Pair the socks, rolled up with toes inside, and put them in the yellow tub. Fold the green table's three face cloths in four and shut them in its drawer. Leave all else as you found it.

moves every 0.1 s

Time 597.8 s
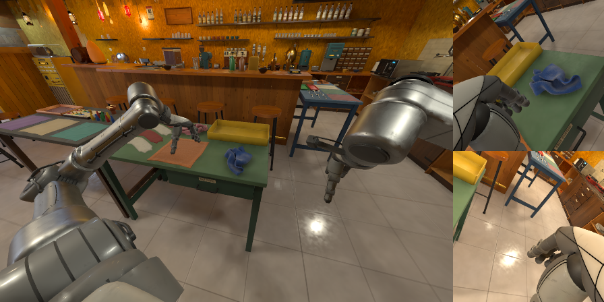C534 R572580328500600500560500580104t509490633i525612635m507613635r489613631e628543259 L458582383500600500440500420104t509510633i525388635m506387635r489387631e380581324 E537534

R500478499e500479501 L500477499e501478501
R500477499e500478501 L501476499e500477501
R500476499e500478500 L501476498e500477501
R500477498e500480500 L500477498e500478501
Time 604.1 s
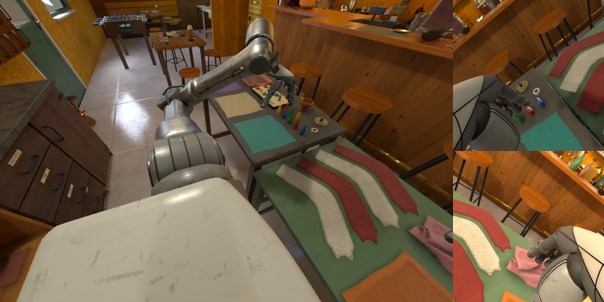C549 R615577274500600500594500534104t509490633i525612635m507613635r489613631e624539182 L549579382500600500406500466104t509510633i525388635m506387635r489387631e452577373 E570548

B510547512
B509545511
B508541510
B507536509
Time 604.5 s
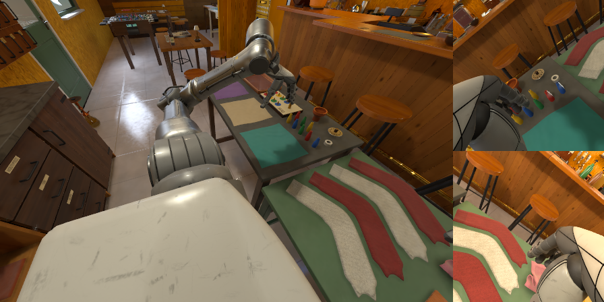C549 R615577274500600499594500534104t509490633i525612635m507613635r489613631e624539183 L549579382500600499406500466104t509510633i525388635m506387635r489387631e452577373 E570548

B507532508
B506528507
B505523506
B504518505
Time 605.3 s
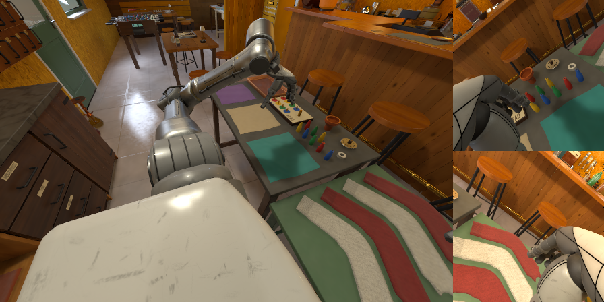C549 R615577274500600500594500534104t509490633i525612635m507613635r489613631e624539185 L549579382500600499406500466104t509510633i525388635m506387635r489387631e452577375 E570548

hold
hold
hold
hold
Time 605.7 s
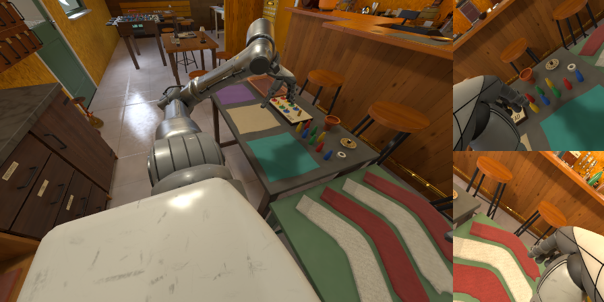C549 R615577274500600500594500534104t509490633i525612635m507613635r489613631e624539185 L549579383500600500406500466104t509510633i525388635m506387635r489387631e452577376 E570548

hold
hold
hold
E490500
E467500
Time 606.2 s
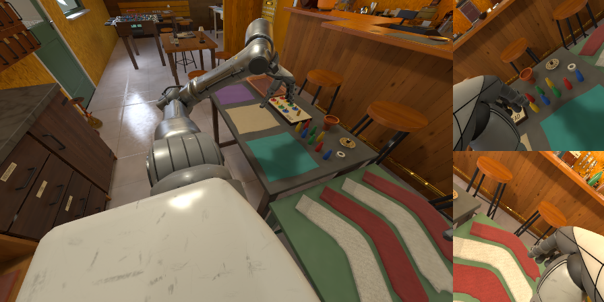C549 R614577276500600500593500536104t509490633i525612635m507613635r489613631e625539188 L547579384500600500407500464104t509510633i525388635m506387635r489387631e450577375 E569548

E435501
E401503
E372504
E353504
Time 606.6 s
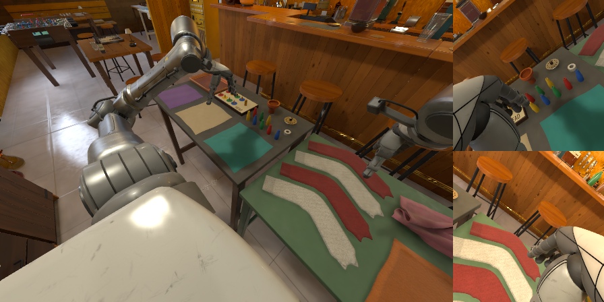C549 R587577318500600500572500570104t509490633i525612635m507613635r489613631e632539241 L483579390500600500428500430104t509510633i525388635m506387635r489387631e397577344 E546549

E345504
E350504
E366504
E393503
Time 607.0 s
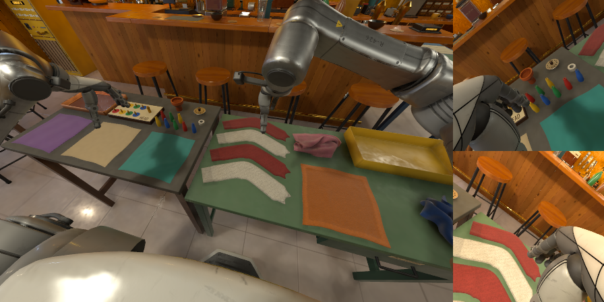C550 R521576353500600500519500598104t509490633i525612635m507613635r489613631e602539315 L395579352500600500481500402104t509510633i525388635m506387635r489387631e351577265 E511550

E428502
hold
hold
hold
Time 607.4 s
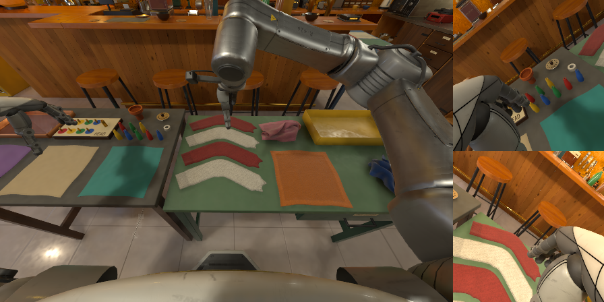C550 R499576355500600500500500600104t509490633i525612635m507613635r489613631e585539333 L374579331500600500500500400104t509510633i525388635m506387635r489387631e347576237 E500550

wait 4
R501500499
R499502497499499501500
R495505494497497503500
R491509490494495506500e502509500
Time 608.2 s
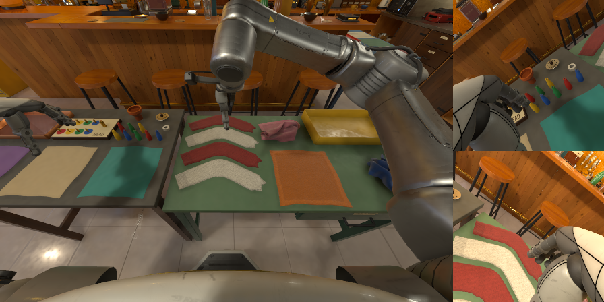C550 R497577354499600498498502600104t509490633i525612635m507613635r489613631e585540334 L374579330500600500500500400104t509510633i525388635m506387635r489387631e347576236 E500550

R488512487492493509500e506511499
R485514483490492511500e506516499
R481514478488491514500e506519499
R477514473486490518500e508524497
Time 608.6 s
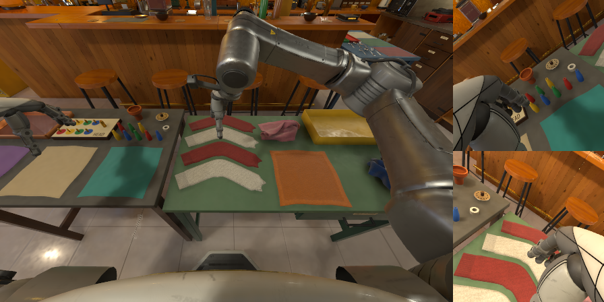C550 R490583347485598483486514598104t509490633i525612635m507613635r489613631e587546333 L374579330500600500500500400104t509510633i525388635m506387635r489387631e347576236 E500550

R474510470484490521500e510528497
R473505467482491524500e512531495
R473499466480492528500e512534493
R473487468478493532500e515536490
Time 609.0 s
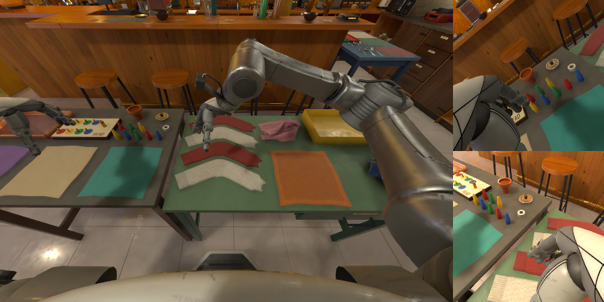C550 R477585333460581458466529589104t509490633i525612635m507613635r489613631e592557331 L374578330500600500500500400104t509510633i525388635m506387635r489387631e347576236 E500550

R476480471477496535500e514540488
R479468479475501537500e515540486
R485458489470507539500e515541484
R491445503459513540500e513536484
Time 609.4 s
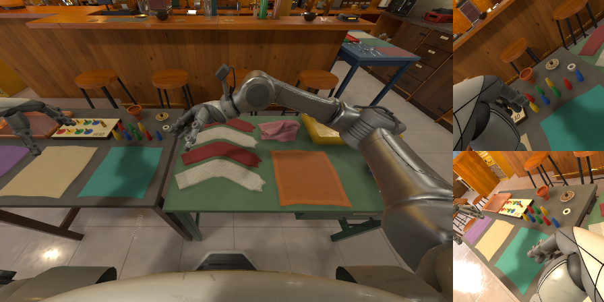C550 R466571324430533437449537577104t509490633i525612635m507613635r489613631e598572326 L374579330500600500500500400104t509510633i525388635m506387635r489387631e347576236 E500550

R499435522443519538500e510529486
R506434542428521534500e505520490
R512444559419518530500e501513494
R517461572414516528500
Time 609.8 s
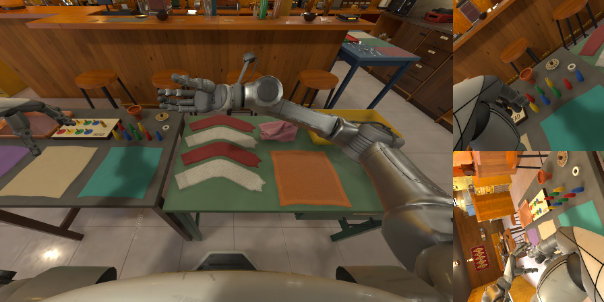C550 R467542340420447471440569540104t509490633i525612635m506613635r489613631e601580322 L374579330500600500500500400104t509510633i525388635m506387635r489387631e347577236 E500550

R521483581413514527500
R526505584413514528500
R528526582415515528500
R530546575416516528500
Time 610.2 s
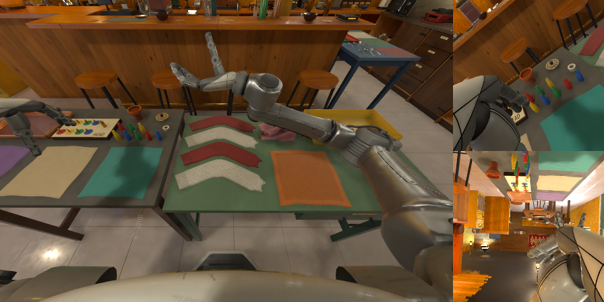C550 R477542378448443563416547473104t509490633i525612635m506613635r489613631e601582321 L374579330500600500500500400104t509510633i525388635m506387635r489387631e347577236 E500550

R531563564417518529500
R531576551420521529500e499504499
R531578536426523526500e499502500
R535571526435526522500e499502500
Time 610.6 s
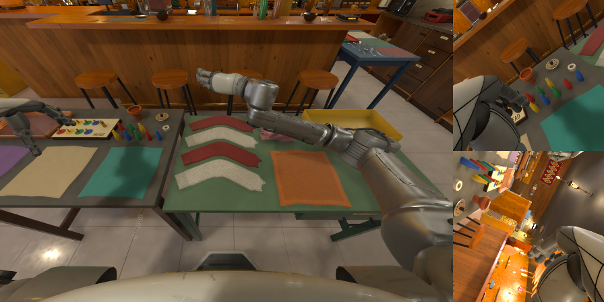C550 R491573402479526594404479484104t509490633i525612635m506613635r489613631e601584320 L374579330500600500500500400104t509510633i525388635m506387635r489387631e347577236 E500550

R540559518445526516500e499503499
R543546512455524510500e499504499
R543535505462520505500e499506498
R541529497466516501500e499506498
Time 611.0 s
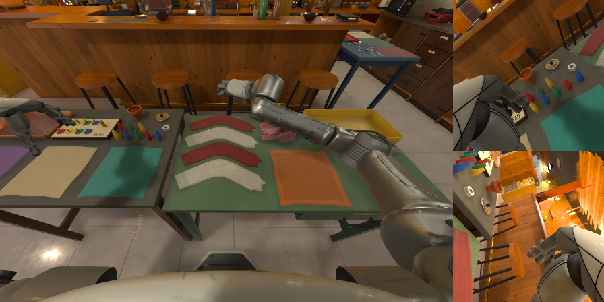C550 R508596407497579561412469535104t509490633i525612635m506613635r489613631e601586319 L374579330500600500500500400104t509510633i525388635m506387635r489387631e347577236 E500550

R536524489470510500500e499505498
R530520483472506500500e500505498
R524516480475504500500e499505498
R519512479478502500500e498504499
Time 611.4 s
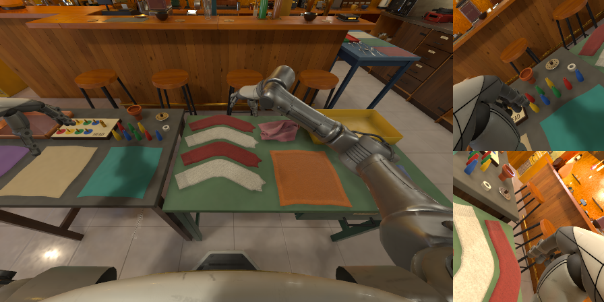C550 R520606400501597526416487553104t509490633i525612635m506613635r489613631e602588317 L374578330500600500500500400104t509510633i525388635m506387635r489387631e347576236 E500550

R515508480482500500500e499503499
R512505482485498501500e500502499
R509503484488498501500e499501500
R506501488492499500500e499501500
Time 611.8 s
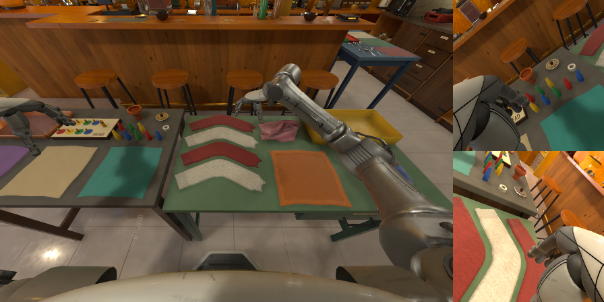C550 R525610392500600504416498554104t509490633i525612635m506613635r489613631e602590317 L374579330500600500500500400104t509510633i525388635m506387635r489387631e347576236 E500550

R504500492495499500500
hold
hold
hold
hold
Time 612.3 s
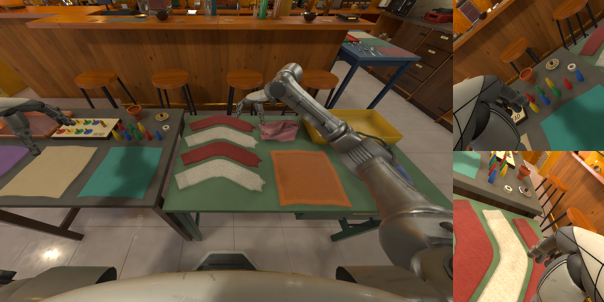C550 R526610390500600500415500553104t509490633i525612635m506613635r489613631e602590317 L374578330500600500500500400104t509510633i525388635m506387635r489387631e347576236 E500550

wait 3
R501499498t500501500i500499500m500499500r500499500 L507499504500502500500t500499500i500501500m500501500r500501500
Rm500498500r500498500 L514499509500504500500i500502500m500502500r500502500
Rt500504501i500497501m500498500r500498500 L522500516500506500500t500496501i500503501r500502500
R501500500i500497500 L529501521500507500500
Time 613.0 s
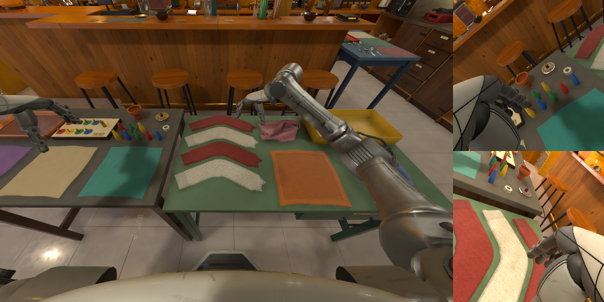C550 R526609390500600500415500553103t509492633i525611635m506611635r489611631e603590317 L379579334500600499495499400103t509508633i525390635m506389635r489388631e347574240 E500550

R501501500500499500500i500498500r500497500 L535502526501509500500r500503500
Rt500508502i500496501m500498501r500495500 L539503529501511500500t500492501i500505501m500502500r500505500
R501502499t500500499i500499500m500499500r500499500 L541505530501512499500t500500499i500498499m500501500r500501500e504493537
R500502499500499500500t500502499i500496500m500496500r500498500 L540506530501512499500t500498499i500500499m500504500r500503500e508501541
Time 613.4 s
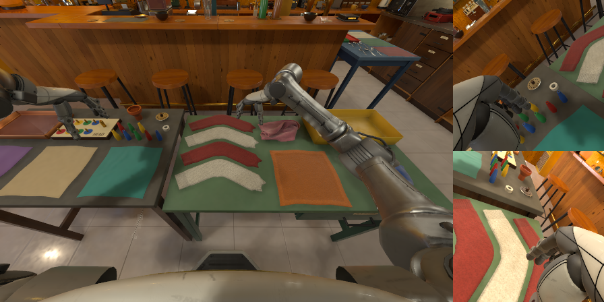C550 R526610390500600500415500552094t510498635i525606636m506610636r489608631e602590316 L393580346500600499481499402094t510502635i525393636m506390635r489392631e347567253 E500550

R500503499r500496500 L539508529501512499500t500499499i500502499m500505500r500504500e511508542
R500503499t501503500i500497500m500496500r500495500 L538509528501512500500t501496500i500505500m500505500r500505500e514512543
R501505499500499501500t501504500i500497500m500495500r500495500 L537510527501512500500i500505500m500505500r500504500
R501505500t501505500i500496500m500495500r500495500 L536511526501512499500t501496500i500505500m500505500r500505500
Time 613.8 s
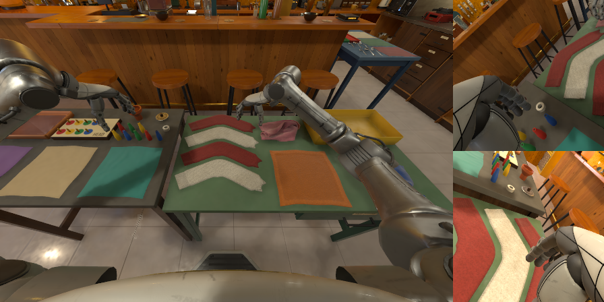C551 R526612390500600500414500551088t510499634i525603636m506605635r489603631e602591316 L408584358499600499465499406087t510500634i525397636m506396635r489397631e352571271 E500550

R501505500500499500500t501504500m500495500 L535513525501512499500i500505500m500505500
R500505500t501504500i500497500m500495500r500496500 L533514524501512499500t500490501i500504501m500503500r500505500
R500506500501499500500i500496500m500495500r500497500 L532515523501512500500t501476500i499512501m500507500
R501506499t500506500i500498500m500499500r500496500 L531516522501512500500t500498500i500502500m500502500
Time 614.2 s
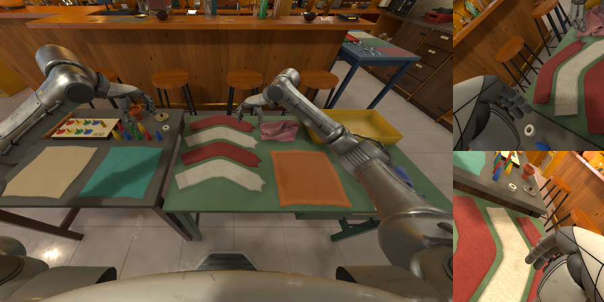C551 R526615390500600500413500550077t511504634i525598636m506598635r489598631e602592316 L422591368500600499449499414069t512488635i524404636m506402635r489403631e360577284 E500550

R501507499500499500500t501520499i500490500m500495499r500497500 L529517521501512500500t499504499i500500499m500504500r500503500
R501507500t500502500i500499500m500497500 L527517520501512499500t499507499i501500499m500504500r500504500
R500508500500499500500t500499500i500497500m500495500r500497500 L526518519501512500500r500504500
R501508500t500502500i500498500m500498500r500495500 L525519518501511500500t500495500i500502500m500501500r500504500
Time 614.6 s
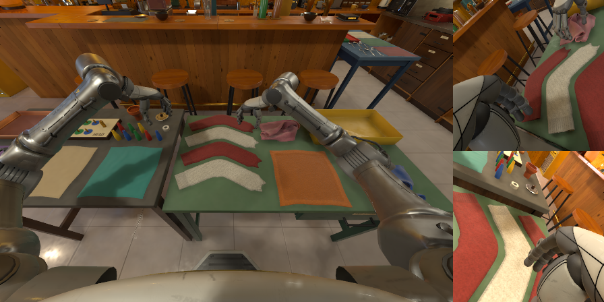C551 R525618390500600500413500549066t512512634i525594636m506594635r489594631e601593315 L433598377500600499435499424067t512490634i525407635m506407635r489407631e368582294 E500550

R501508500t501516499i500491500m500496500 L524519516501511500500t501480499i499510500m500506500r500504500
R501508500500499500500t500501500i500500499m500498500r500498500 L523519515501511500500t500497500i500503500m500503500r500502500
R501509500t499497500i500499499m500495500r500497500 L521520515501512500500t500501500m500501500r500503500
R501510500500499501500t499495500i500497500m500495500r500495500 L520521514501512500500t499505500i500502500m500504500r500504500
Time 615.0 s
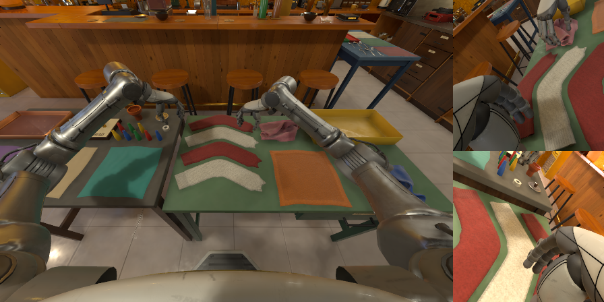C551 R525622391501600500412501548057t513517634i525590635m506590635r489590631e601594315 L442607384500600500423500436055t513483634i525412635m506411635r489410631e376585301 E500550

R501511500m500495500 L519523512500510500500r500504500
R501512501t501509499i500495500m500499500r500496500 L518524511501508500500i500501500m500501500r500501500
R501515501t500501500i500499500m500499500r500499500 L516528511501506500500t500499500i500502500m500502500r500502500
R500518502t500503500i500497500m500498500r500498500 L515532510501506500500t500496500i500503500r500503500
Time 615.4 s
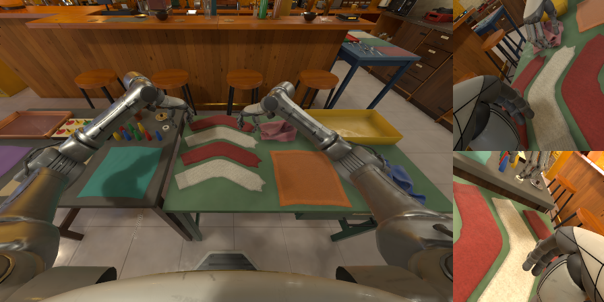C551 R525627392500600500412500547048t514521633i525584635m506586635r489585631e600597314 L449617390500600500416500446053t513483634i525414635m506414635r489414631e383589306 E500550

R501522502t500510499i500492499m500495499 L515537509500506500500t501484498i500510499m500506499
R501524502t500501500i500498500m500498500r500497500 L513539508500505500500t500499500i500502500m500502500
R501522502t499500500i500499500 L511537506501505500500t500499500i500501500m500501500r500502500
R501518502t499495501i500502501m500499501 L508531505501504500500t499506501m500501500
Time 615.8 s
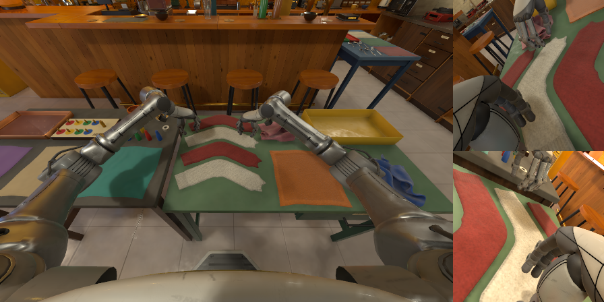C551 R525637393500600500412500547043t514523634i525580635m506583635r489582631e598600312 L454633393500600500412500453043t514478634i525419635m506418635r489417631e390595308 E500550

R501514501i500501500 L506524503501503500500
R501510500 L504517502501502500500
R501505500 L503509500
hold
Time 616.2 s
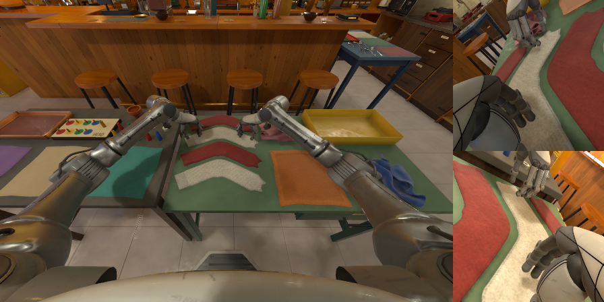C551 R525641394500600500412500547045t514520634i525581635m506582636r489582631e597602312 L456641395500600500410500456044t514480634i525419635m506419635r489418631e393598308 E500550

L501499499500500500500
hold
hold
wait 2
L501498498
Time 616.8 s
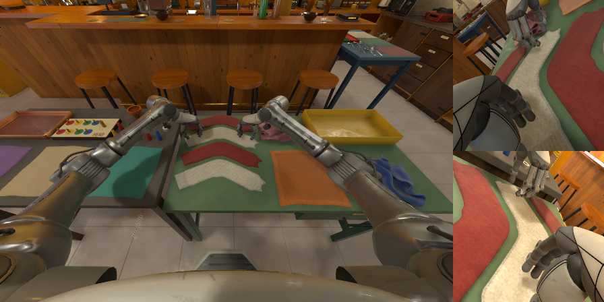C551 R525641394500600500412500547045t514520634i525581635m506582636r489582631e597602312 L456641395500600500410500456044t514480634i525419635m506419635r489418631e393598308 E500550

hold
L501498498
hold
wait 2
R501500499 L501500499
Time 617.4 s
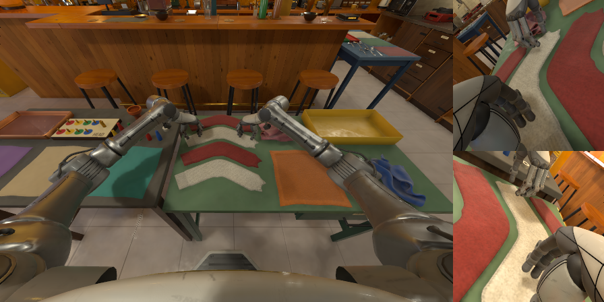C551 R525641394500600500412500547045t514520634i525581635m506582636r489582631e597602312 L456641394500600500410500456044t514480634i525419635m506419635r489418631e393598308 E500550

R501502499 L501501499
R500503499 L501502499
R500503499 L501502499
R501503499 L501502499
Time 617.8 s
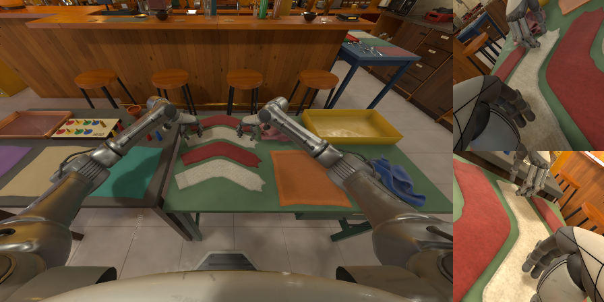C551 R525643394500600500412500547045t514520634i525581635m506582636r489582631e597602312 L456642394500600500410500456044t514480634i525419635m506419635r489418631e393598308 E500550

R501503499
R501502499 L501500499
R501502499 L500500499
R501502499 L500501499
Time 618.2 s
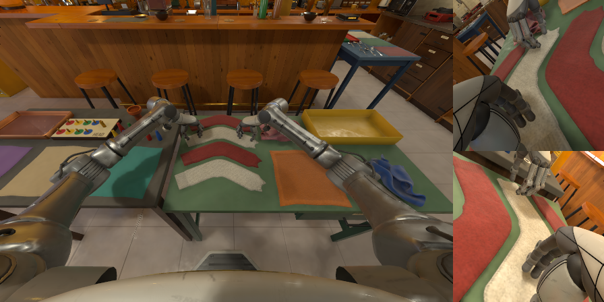C551 R525644394500600500412500547045t514520634i525581635m506582636r489582631e596603311 L456643394500600500410500456044t514480634i525419635m506419635r489418631e393599308 E500550

R500503499
R500502499 L501500499
R501502498 L501500499
R501502499 L501501499
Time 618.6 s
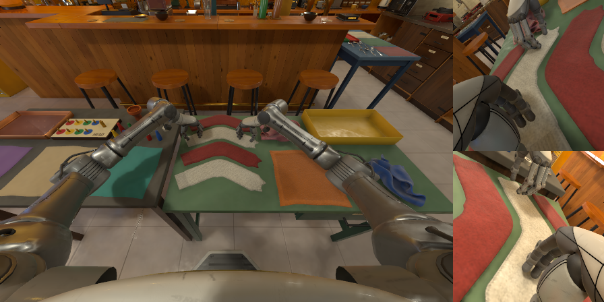C551 R525645394500600500412500547045t514520634i525581635m506582636r489582631e596603311 L456643394500600500410500456044t514480634i525419635m506419635r489418631e393599308 E500550

R501502499
Rt500502500i500498500m500497500r500497500 L502500499t500498500i500502500m500502500r500503500
R500500500t501510498i500495499m500497499r500494500 L503500500t500493499i500504500m500501500
R499501500t502524495i499488498m500493498 L503500500t500499500i500501500r500501500
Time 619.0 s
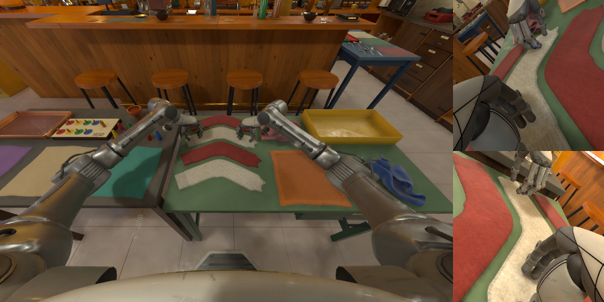C551 R525646394500600500412500547036t515526633i525578635m506579635r489578631e596604311 L456644395500600500410500456039t514476634i525422635m506420635r489420631e394599308 E500550

R498501500t504536488i499480495m500489497r500495500 L503499500t500498500i500502500m500503500r500503500
R498500500t504536485i498479494m500487497r500496500 L503499500t500497500i500504500m500504500r500505500
R499500501t501521491m500489498r500494500 L504499500m500504500
R499501501t498506499i499493499r500493500 L504499500i500505500m500504500r500505500
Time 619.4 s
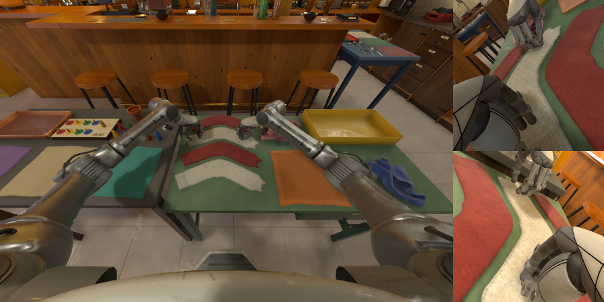C551 R524646394500600500412500547000t520555625i523564632m506564632r489571631e595604311 L457644395500600500410500456032t515474634i525426635m506424635r489425631e394599308 E500550

R499501500t495474509i502509503m500507503r499500500 L504499500t500497500m500504500
R498500500t495477508i502507503m500506503r499500500 L503499500i500504500m500504500r500504500
R498501500t496481506m500505503r500501500 L503499500t500497500m500504500
R498502500t499496502i501501502m500499502r500497500 L503499501t500497500i500504500m500504500r500504500
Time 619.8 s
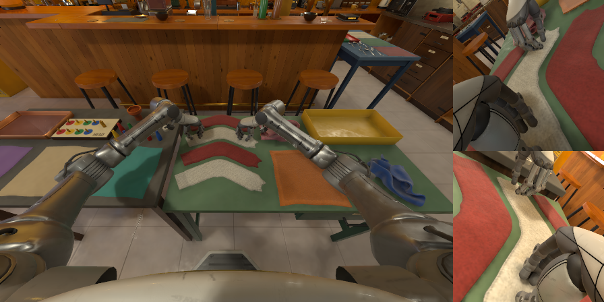C550 R523646395500600500412500547016t516535633i525567634m506568634r489570631e594604312 L458644395500600500410500456025t515471634i525430635m506429635r489429631e395599309 E500550

R499502500t500502501i500502501m500501501r500496500 L503499501t500497500m500504500
R499503501t501516495i499494498m500498499r500495500 L503499501t500497500i500504500m500504500r500504500
R498503501t503530488i498486495m500493497r500496500 L503499501t500497500m500503500
R498502500t505537481i498480492m500490496 L503499501t501497500i500504500m500504500r500504500
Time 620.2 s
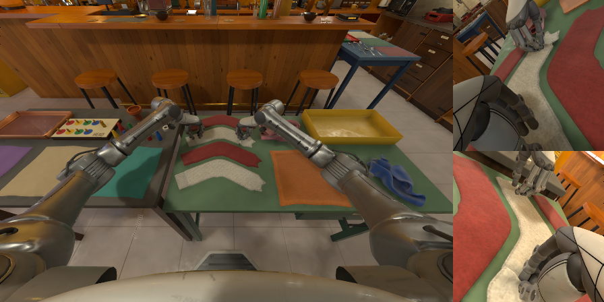C551 R522647396500600500412500547000t519549630i524562633m506563633r488565631e593603313 L459644396500600500410500456017t516467634i525434635m506434635r489434631e396599310 E500550

R498502500t503527485m500492497 L503499500t501497500
Rt502526485i497482493m500494498r500498500 L503499500t501497500i500504500m500504500r500504500
R498503499t502521487i496480491m500495498r500497500 L503499500t500497500
Rt502521487i496479491m500495499r500497500 L503499500t500497500i500505500m500504500r500505500
